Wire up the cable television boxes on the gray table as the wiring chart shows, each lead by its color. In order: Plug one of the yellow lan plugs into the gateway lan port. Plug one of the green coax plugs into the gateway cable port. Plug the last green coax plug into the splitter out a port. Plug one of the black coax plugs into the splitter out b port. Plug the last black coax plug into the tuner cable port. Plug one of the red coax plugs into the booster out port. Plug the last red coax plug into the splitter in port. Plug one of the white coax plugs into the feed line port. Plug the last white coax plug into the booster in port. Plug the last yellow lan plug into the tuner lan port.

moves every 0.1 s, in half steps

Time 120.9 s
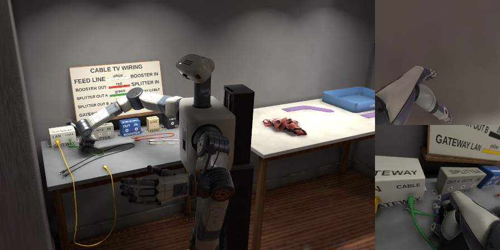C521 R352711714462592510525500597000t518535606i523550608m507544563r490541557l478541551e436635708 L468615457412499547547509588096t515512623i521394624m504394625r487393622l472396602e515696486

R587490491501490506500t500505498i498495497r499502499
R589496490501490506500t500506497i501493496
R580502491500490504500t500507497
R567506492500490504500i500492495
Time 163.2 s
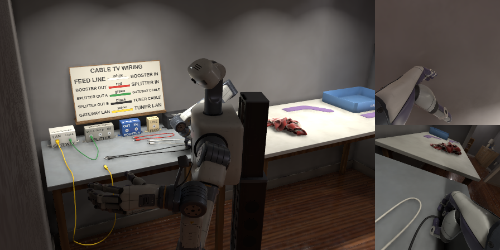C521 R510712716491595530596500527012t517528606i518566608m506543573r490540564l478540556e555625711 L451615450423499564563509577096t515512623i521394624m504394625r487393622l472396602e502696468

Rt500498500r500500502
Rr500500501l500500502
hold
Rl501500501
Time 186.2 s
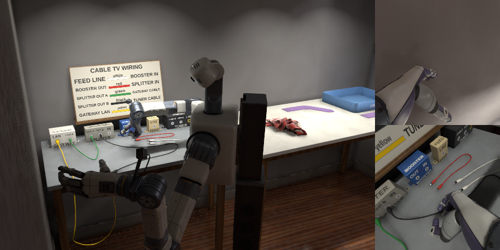C521 R414692709431572504552547571011t518528607i518565608m507543574r490541566l479539559e510650718 L427615470437499578577509563096t515512623i521394624m504394625r487393622l472396602e481696477

R499510415519448496500
R499512415519448496500
R498512413519446496500
R498510416520446498500
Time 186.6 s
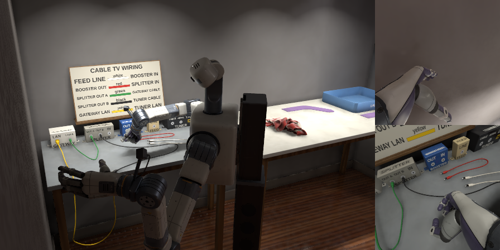C521 R414694690434574487521534592011t518528607i518565608m507543574r490541566l479539559e509651717 L427615470437499578577509563096t515512623i521394624m504394625r487393622l472396602e481696477

R498512416520446498500
R497512419519448496500
R497512419519448496500
R497512419520446498500
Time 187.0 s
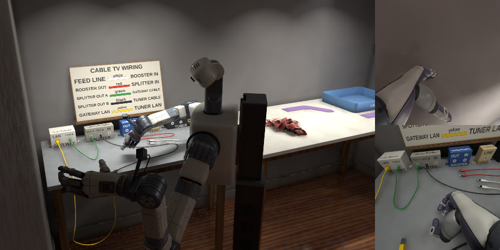C521 R414697673444579475485520597011t518528607i518565608m507543574r490541566l479539559e506653716 L427615470437499578577509563096t515512623i521394624m504394625r487393622l472396602e481696477

R499512418520446498500
R498512420519448496500
R495514420519446496500e472504488
R494516425519448496500e469500486
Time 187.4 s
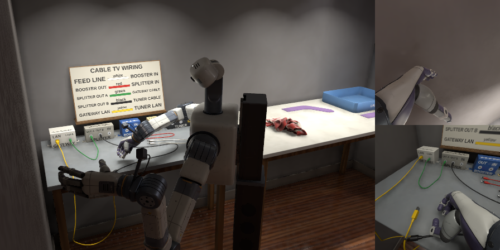C521 R414699657456583467453510588011t518528607i518565608m507543574r490541566l479539559e501655714 L427615470437499578577509563096t515512623i521394624m504394625r487393622l472396602e481696477

R494516430517452497500
R496516440515460498500
R497516451512468497500
R496512465509476499500
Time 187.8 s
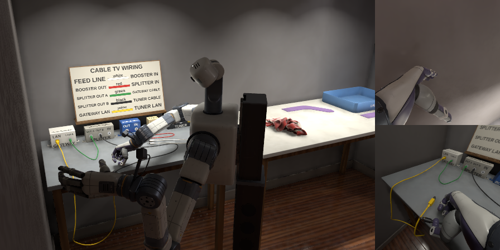C521 R413703643469589466428501569011t518528607i518565608m507543574r490541566l479539559e495656711 L427615470437499578577509563096t515512623i521394624m504394625r487393622l472396602e481696478

R496510477504484500500
R497506488502492499500
R500502496
hold
hold
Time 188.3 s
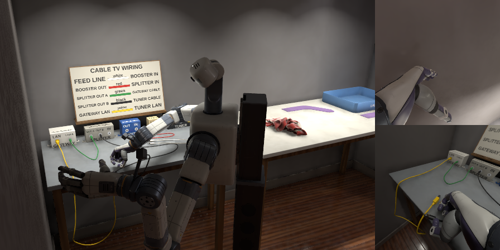C521 R413704641471589466424500565011t518528607i518565608m507543574r490541566l479539559e494657710 L427615470437499578577509563096t515512623i521394624m504394625r487393622l472396602e481696478

R499510498500498500500
R495522496
R493532492498498501500
R491534489499498503500
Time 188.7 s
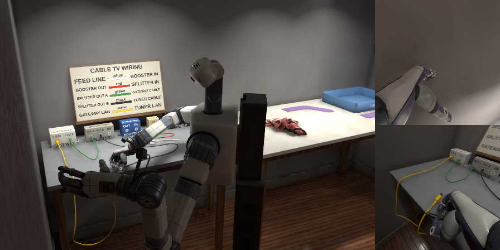C521 R412709640471589465423500564011t518528607i518565608m507543574r490541566l479539559e493658709 L427615470437499578577509563096t515512623i521394624m504394625r487393622l472396602e481696477

R492528491
R493518492
hold
hold
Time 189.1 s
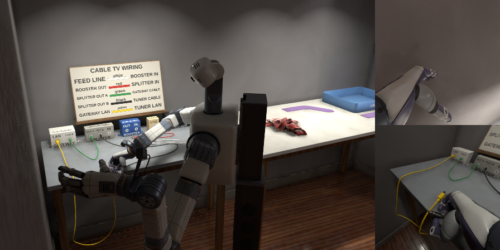C521 R411712639470589465423499564011t518528607i518565607m507543574r490541566l479539559e492661707 L427614470437499578577509563096t515512623i521394624m504394625r487393622l472396602e481696478

hold
Rt500505500i500496501
hold
Rt500501500i500495501
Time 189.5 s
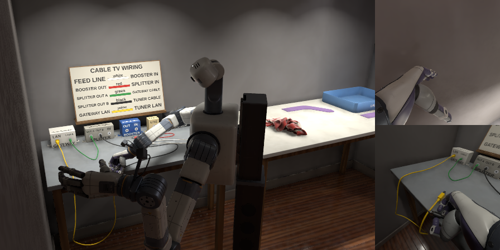C521 R411712638470589465423499564008t518530607i518562608m507543574r490541566l479539559e492661707 L427615470437499578577509563096t515512623i521394624m504394625r487393622l472396602e481696478

R500504500t500499499i501495500
Ri501495500
R500504500i501495500
Ri500495500
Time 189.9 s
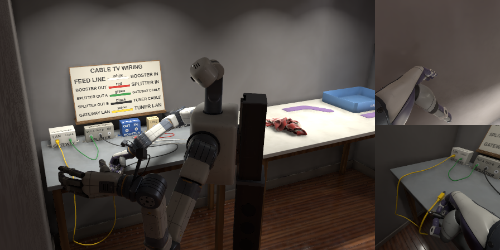C521 R411712639470589465423499564007t518528607i519557608m507543574r490541566l479539559e492661707 L427615470437499578577509563096t515512623i521394624m504394625r487393622l472396602e481696478

Ri500495501
Ri500496500
Rt500502500i500499500
Rt500506498i501496498m500500498r500500499l500500499
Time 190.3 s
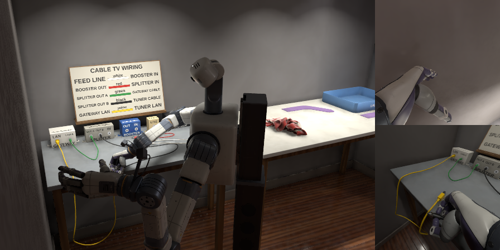C521 R411712639470589465423499564005t518529607i519554608m507543574r490541566l479539559e492661707 L427615470437499578577509563096t515512623i521394624m504394625r487393622l472396602e481696478

Rt500510496i501494496m500500497r500500497l500500497
Rt500510495i501492495m500500497
Rt500509495m500500497r500500497
Rm500500497r500500497l501501498
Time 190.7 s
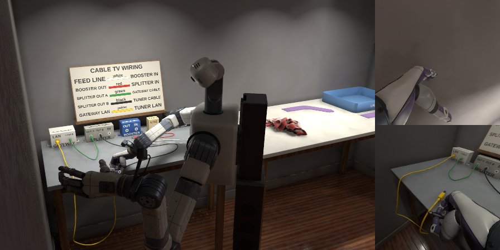C521 R411712638470589465423499564002t518532607i519554607m507543570r490541562l479539556e492661707 L427615470437499578577509563096t515512623i521394624m504394625r487393622l472396602e481696477

Rm500500497l501501498
Rt500508495m500500497r500500497l501501498
R498500504i502491495m500500497r500500497l500500498
R499484505
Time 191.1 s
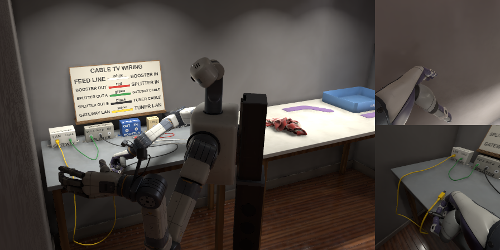C521 R411712638471589465423500564002t518533607i519555608m507543567r490541559l479540554e492661707 L427615470437499578577509563096t515512623i521394624m504394625r487393622l472396602e481696477

R502460511m500500497r500501497l500500498
R506432518
R514416524t500504497i500493497m500501498l500501498
R522408538499506498500t500502498i500495498r499501499
